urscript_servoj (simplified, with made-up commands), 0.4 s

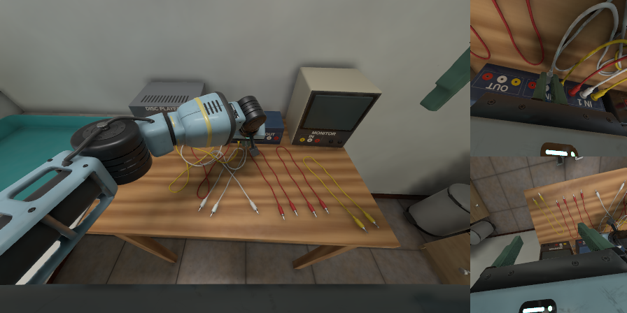R joints 161 61 -95 106 -60 115 -129, 401 -334 372, 0 0 -100, 0 100 0, 110. L joints 112 -1 -93 60 64 -73 64, 652 -44 48, 40 -2 -91, 4 100 0, 11. Torso joints 382. Base. Head 0 49. Camera 201 0 481, 66 0 -75, 0 -100 0
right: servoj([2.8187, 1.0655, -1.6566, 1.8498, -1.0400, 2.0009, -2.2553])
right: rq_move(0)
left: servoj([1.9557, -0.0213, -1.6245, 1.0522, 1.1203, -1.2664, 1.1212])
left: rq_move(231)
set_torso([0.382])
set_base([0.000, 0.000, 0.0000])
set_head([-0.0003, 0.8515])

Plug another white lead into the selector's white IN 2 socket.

left: servoj([1.9504, -0.0469, -1.6155, 0.9782, 1.1278, -1.2506, 1.0726])
left: rq_move(255)
set_base([0.000, 0.000, 0.0001])
